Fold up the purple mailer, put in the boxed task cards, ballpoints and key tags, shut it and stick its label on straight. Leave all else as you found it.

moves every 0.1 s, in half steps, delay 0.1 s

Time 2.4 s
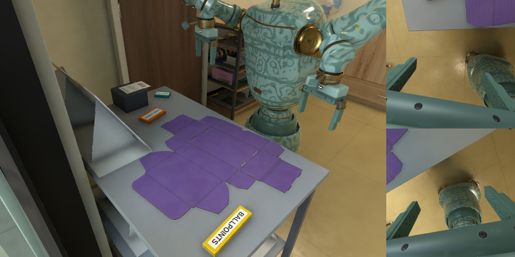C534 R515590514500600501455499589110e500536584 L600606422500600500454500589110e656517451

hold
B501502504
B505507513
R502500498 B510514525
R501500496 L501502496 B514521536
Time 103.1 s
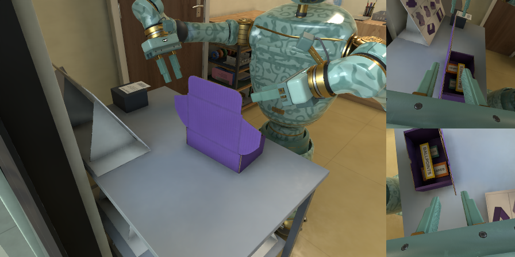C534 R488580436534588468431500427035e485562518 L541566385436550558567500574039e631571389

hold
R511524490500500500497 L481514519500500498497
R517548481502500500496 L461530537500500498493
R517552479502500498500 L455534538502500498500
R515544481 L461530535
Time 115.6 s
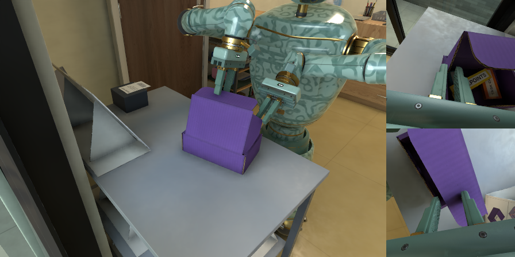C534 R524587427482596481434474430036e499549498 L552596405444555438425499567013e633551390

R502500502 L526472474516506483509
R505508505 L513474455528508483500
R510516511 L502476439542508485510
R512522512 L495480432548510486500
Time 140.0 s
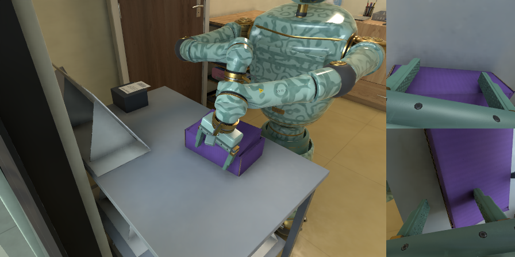C534 R530614433487598484437479426076e495573499 L516623396481597517427474564100e596566407

R500514502
R500512502
R500512502
R500512502
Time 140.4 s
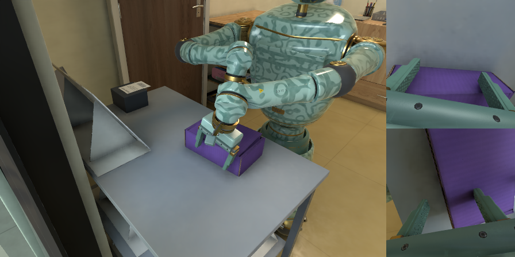C534 R530617434487598484437479425076e495575500 L516623396481597517427474564100e596566407

R500512502e502518502
R500514502
R500512500
hold
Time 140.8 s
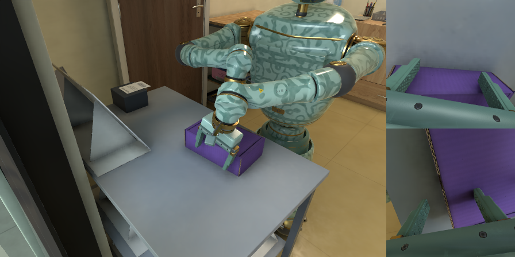C534 R530619434487598484437479425076e496578500 L516623396481597517427474564100e596566407

hold
R503458508502502500500 L511464482
R503416516500504500486 L525428464500502500497
R485408535495504505500 L535416466498506502500
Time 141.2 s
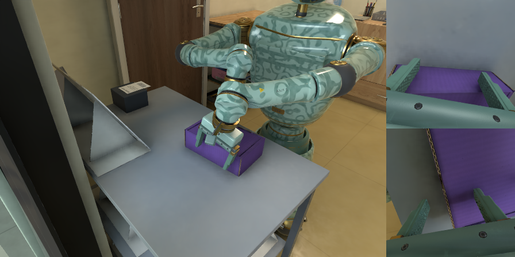C534 R530617434486598484436479426076e495575500 L517621395481597518427474564100e597565407

R460430557493504507471 L535426480498512502489
R440454570491504509500e458474578 L525448490495526505500
R431472576488504512489e456496592 L518472497491540508488
R423482575488504514500e460506602 L518480499489546510500
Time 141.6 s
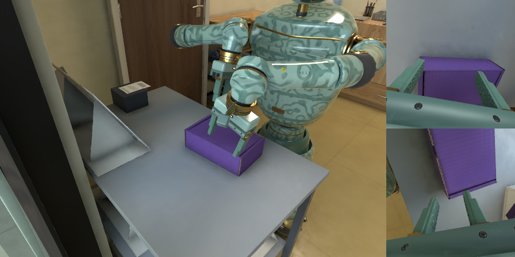C534 R521600447480595478435470430031e486564516 L524604389480597517439474575074e604557401

R418486570488504514500 L518482501489548510488
R413486563488504514500 L519480503490548512500
R408490559488504512500 L519482503490546512487e526496484
R408492557488504512500 L519482503489546510500e524492488
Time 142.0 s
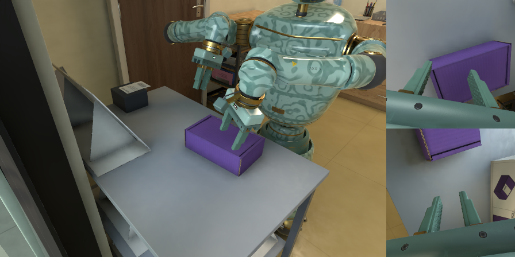C534 R503597462470590469437457435030e480568540 L528600389479596517473478594049e610557398

R408492559490504514500 L519482503489548510488
R412494561490502514500 L521482503489548510500
R415496564490502512500 L521482503489546510488
R418500570490504512500 L519482503490546512500
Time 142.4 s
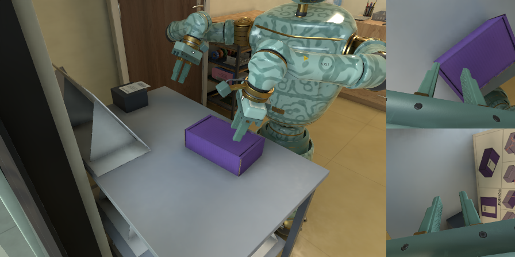C534 R485596473462585463440447440030e481572558 L532597390478596517505484599037e614556396

R423500573490504512500 L519482503489546510488
R429500578490502512500 L519482503489546510500
R437502585490502512500 L521482503489548510487
R450504591488504514500 L521482505489548510500
